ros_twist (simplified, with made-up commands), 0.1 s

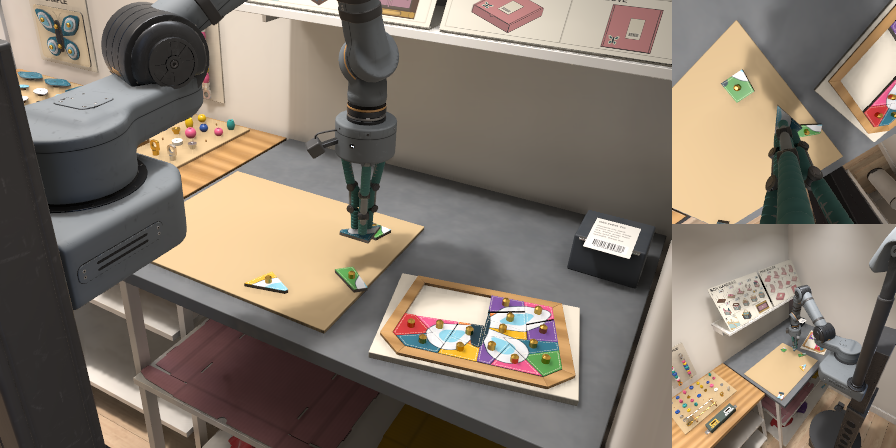R 525 -115 85, 0 0 -100, 7 -100 0, 11. Base. Camera -350 -589 666, 74 45 -50, 52 -85 1

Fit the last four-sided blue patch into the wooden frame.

twist: {linear: {x: -0.057, y: -0.157, z: -0.001}, angular: {x: -0.03, y: -0.04, z: -1.53}}
gripper: {position: 0.000}
cmd_vel: {linear: {x: 0.000, y: 0.000}, angular: {z: 0.00}}
